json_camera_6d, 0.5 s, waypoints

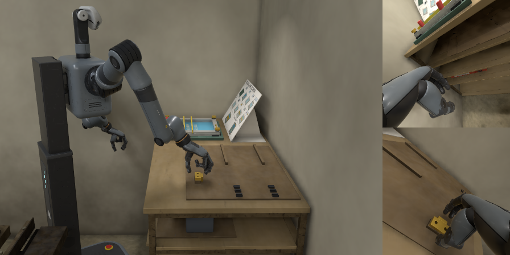R 28 175 1581, -1 95 31, 100 1 1, 52, tips 17 12 124, 27 81 125, 6 81 124, -13 41 66. L -420 120 2215, -1 95 31, -86 16 -49, 30, tips 17 -24 124, 26 -70 125, 6 -70 125, -13 -41 66. Base. Camera 1597, 1 -95 -31
{"right": {"position": [0.028, 0.175, 1.581], "rotation": [-0.011, -0.315, 0.949, 1.000, 0.006, 0.014], "gripper": 0.052, "thumb": [0.017, 0.012, 0.124], "index": [0.027, 0.081, 0.125], "middle": [0.006, 0.081, 0.124], "ring": [-0.013, 0.041, 0.066]}, "left": {"position": [-0.420, 0.120, 2.215], "rotation": [0.517, 0.272, -0.812, -0.856, 0.157, -0.493], "gripper": 0.030, "thumb": [0.017, -0.024, 0.124], "index": [0.026, -0.070, 0.125], "middle": [0.006, -0.070, 0.125], "ring": [-0.013, -0.041, 0.066]}, "base": [0.000, 0.000, 0.000]}

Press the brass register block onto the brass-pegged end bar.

{"right": {"position": [0.029, 0.182, 1.585], "rotation": [-0.011, -0.315, 0.949, 1.000, 0.007, 0.014], "gripper": 0.042, "thumb": [0.017, 0.017, 0.124], "index": [0.027, 0.076, 0.125], "middle": [0.006, 0.076, 0.124], "ring": [-0.013, 0.041, 0.066]}, "left": {"position": [-0.420, 0.120, 2.214], "rotation": [0.517, 0.271, -0.812, -0.856, 0.157, -0.493], "gripper": 0.030, "thumb": [0.017, -0.024, 0.124], "index": [0.026, -0.070, 0.125], "middle": [0.006, -0.070, 0.124], "ring": [-0.013, -0.041, 0.066]}, "base": [0.000, 0.000, 0.000]}
